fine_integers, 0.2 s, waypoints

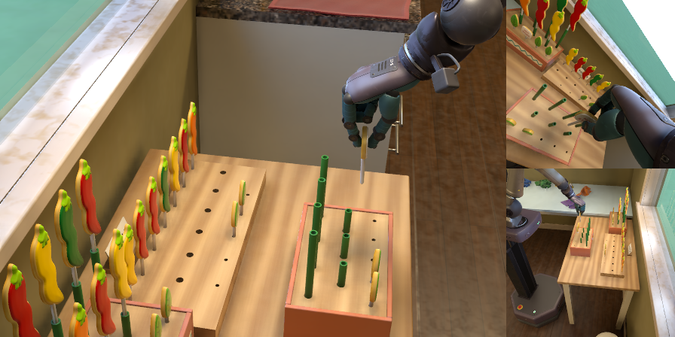R 394 281 318, 2 -12 -99, 99 17 0, 0, tips 15 37 125, 16 56 126, 6 44 68, -10 41 61, -22 40 55. Base. Camera 250 1181 863, 28 -78 -56, -94 -34 2
39359,28142,31762,19596,23282,-1174,0,1542,3669,12464,1626,5644,12593,614,4382,6817,-994,4060,6070,-2172,4021,5486,0,0,0

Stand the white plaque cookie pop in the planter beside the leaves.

36711,27689,26317,19526,23364,-1202,0,1616,4189,12329,1622,5202,12410,607,4368,6871,-1002,4076,6048,-2143,4021,5487,7,17,0
